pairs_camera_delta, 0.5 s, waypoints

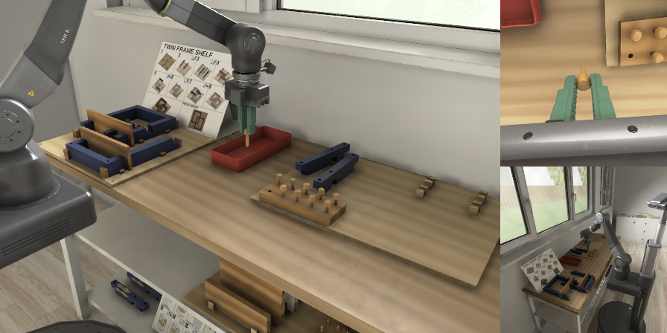R -8 -99 1167, 1 90 44, 78 27 -57, 15. Base. Camera 609, 0 -90 -44

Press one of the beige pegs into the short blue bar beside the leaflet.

position x=-124 y=-63 z=+147 rotation rx=+0.5 ry=-0.1 rz=+0.1 grip=-15 | base forward=+0 left=+0 turn_left=+0.0
